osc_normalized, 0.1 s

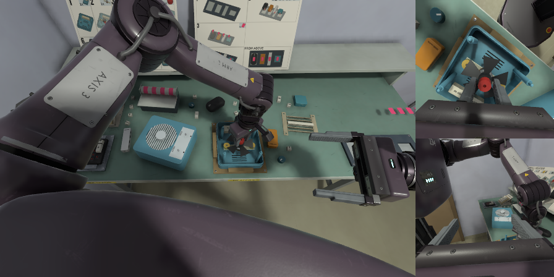R 310 -168 362, -4 98 -21, 100 6 5, 110. L 488 -29 91, 0 0 -100, -72 70 0, 35. Base. Camera 120 13 702, 49 12 -86, 24 -97 0

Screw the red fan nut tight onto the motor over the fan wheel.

[0.000, 0.000, 0.000, 0.000, 0.000, 0.000, -1.00, -0.001, -0.004, 0.002, 0.002, 0.001, 0.347, 0.36, 0.000, 0.000, 0.000]
